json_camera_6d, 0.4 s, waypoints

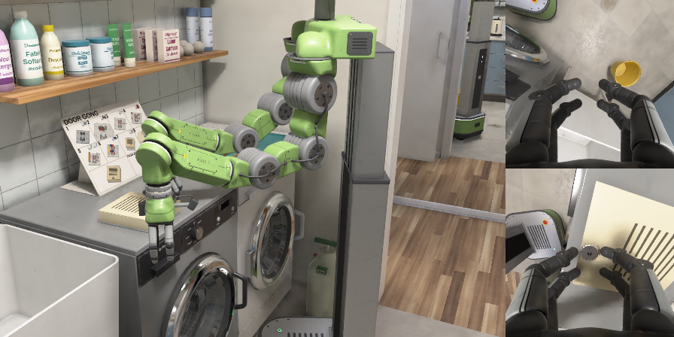R -282 106 1661, 1 92 40, -99 -4 11, 32, tips 19 -24 147, 18 24 147, -18 23 147, -18 -23 147. L -218 207 1270, 2 97 25, 14 25 -96, 25, tips 18 20 146, 18 -20 147, -18 -20 146, -18 20 146. Base. Camera 1573, 0 -94 -34
{"right": {"position": [-0.282, 0.106, 1.661], "rotation": [-0.121, 0.398, -0.909, -0.993, -0.043, 0.114], "gripper": 0.032, "thumb": [0.019, -0.024, 0.147], "index": [0.018, 0.024, 0.147], "middle": [-0.018, 0.023, 0.147], "ring": [-0.018, -0.023, 0.147]}, "left": {"position": [-0.218, 0.207, 1.270], "rotation": [0.991, -0.050, 0.127, 0.135, 0.249, -0.959], "gripper": 0.025, "thumb": [0.018, 0.020, 0.146], "index": [0.018, -0.020, 0.147], "middle": [-0.018, -0.020, 0.146], "ring": [-0.018, 0.020, 0.146]}, "base": [0.000, 0.000, 0.000]}

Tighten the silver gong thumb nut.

{"right": {"position": [-0.289, 0.106, 1.660], "rotation": [0.279, 0.389, -0.878, -0.960, 0.095, -0.263], "gripper": 0.032, "thumb": [0.019, -0.024, 0.147], "index": [0.018, 0.024, 0.147], "middle": [-0.018, 0.023, 0.147], "ring": [-0.018, -0.024, 0.147]}, "left": {"position": [-0.218, 0.207, 1.270], "rotation": [0.991, -0.050, 0.127, 0.135, 0.248, -0.959], "gripper": 0.024, "thumb": [0.018, 0.020, 0.146], "index": [0.018, -0.020, 0.147], "middle": [-0.018, -0.020, 0.147], "ring": [-0.018, 0.020, 0.147]}, "base": [0.000, 0.000, 0.000]}
